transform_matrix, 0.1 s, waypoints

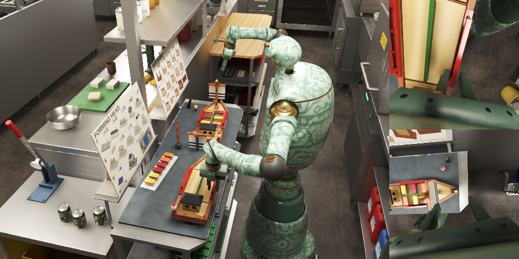R 428 -400 1179, 25 4 -97, 18 -98 0, 66. L 306 411 976, 0 0 -100, -100 0 0, 24. Base. Camera 67 1542 2081, 22 -79 -57, -97 -26 -2
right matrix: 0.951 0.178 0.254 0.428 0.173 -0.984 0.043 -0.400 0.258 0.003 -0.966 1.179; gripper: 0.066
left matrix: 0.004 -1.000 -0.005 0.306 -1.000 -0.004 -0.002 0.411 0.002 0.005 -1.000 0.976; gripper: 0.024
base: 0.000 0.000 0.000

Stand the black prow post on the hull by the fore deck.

right matrix: 0.951 0.178 0.254 0.428 0.172 -0.984 0.046 -0.400 0.258 0.000 -0.966 1.179; gripper: 0.039
left matrix: 0.005 -1.000 -0.004 0.306 -1.000 -0.005 -0.002 0.411 0.002 0.004 -1.000 0.976
